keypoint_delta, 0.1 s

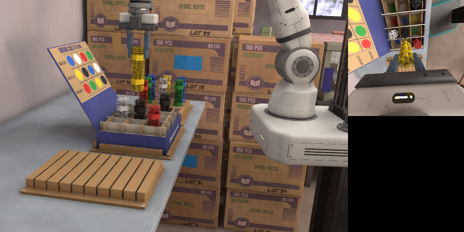R -104 150 1178, 0 100 0, 98 0 -18, 38. Base. Camera 447, 1 28 96, 100 -4 0

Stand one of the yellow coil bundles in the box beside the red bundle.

R498536485504500498495500500 B500500500
